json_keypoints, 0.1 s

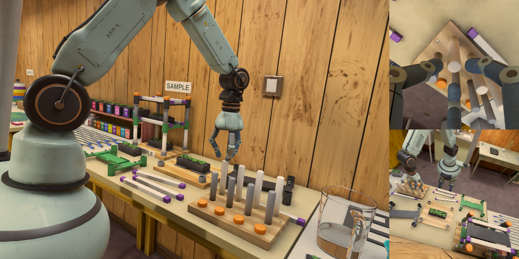R 435 -164 169, 0 0 -100, 26 -97 0, 32, tips 0 -24 146, 21 12 146, -21 12 147. Base. Camera -255 -554 401, 78 60 -19, 62 -78 8
{"arm": {"points": [434.8, -164.2, 289.2, 428.3, -138.9, 169.2, 441.9, -189.4, 169.2], "thumb": [0.0, -24.0, 146.4], "index": [20.9, 11.8, 146.1], "middle": [-21.1, 12.3, 146.7]}, "base": [0.0, 0.0, 0.000]}

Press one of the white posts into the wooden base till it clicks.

{"arm": {"points": [435.1, -164.3, 270.8, 428.4, -138.8, 150.8, 442.1, -189.7, 150.7], "thumb": [0.0, -24.9, 146.4], "index": [21.1, 11.9, 145.9], "middle": [-21.2, 12.4, 146.2]}, "base": [-0.1, 0.0, 0.000]}
